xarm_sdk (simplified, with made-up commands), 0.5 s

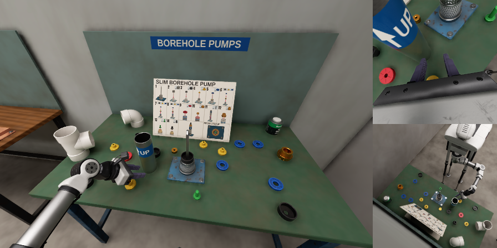R 631 254 92, 52 -49 -70, -69 -73 0, 42. Base. Head 5 36. Camera 257 8 647, 81 7 -59, 9 -100 0
arm.set_servo_cartesian([631.3, 253.9, 92.2, -179.7, -45.4, -43.6])
arm.set_gripper_position(325)
base.move(0.0, 0.0, 0.0)
head.move(5.1, 36.1)

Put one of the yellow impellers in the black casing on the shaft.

arm.set_servo_cartesian([614.8, 312.5, 59.2, -179.8, -45.0, -47.5])
base.move(-0.2, 0.2, 0.0)
